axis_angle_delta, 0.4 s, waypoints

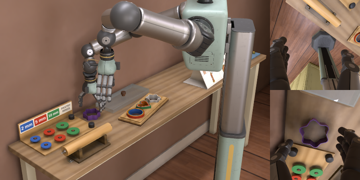R 625 -127 886, 0 1 -100, -99 13 0, 110, tips 0 -65 145, 23 62 147, 0 62 147, -23 62 147. L 430 226 1163, 0 0 -100, 0 -100 0, 126, tips 0 76 145, 23 -74 147, 0 -74 147, -23 -74 147. Base. Camera 30 1677 1879, 17 -89 -43, -98 -19 0

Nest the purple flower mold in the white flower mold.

right position: 0.1 0.2 -1.8; rotation: -0.59 -0.07 -0.80 0.4; gripper: 9.1; thumb: 0.0 1.1 0.0; index: 0.0 -0.9 0.0; middle: 0.0 -1.0 0.0; ring: 0.0 -0.9 0.0
left position: 0.0 0.1 0.0; rotation: 0.54 -0.84 0.07 0.1
base: 0.0 0.0 0.0
